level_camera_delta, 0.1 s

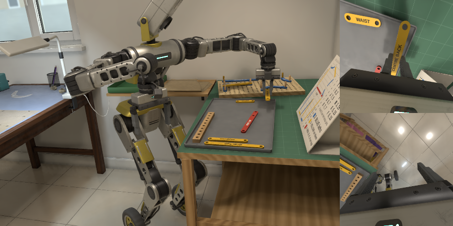R -91 401 989, 0 100 0, -81 0 -59, 110. L 437 488 1512, 0 100 0, 97 0 -26, 20. Base. Camera 564, -3 34 94, 100 9 0

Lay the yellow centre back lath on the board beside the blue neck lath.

R500500500 L514483541500516500480 B500500500
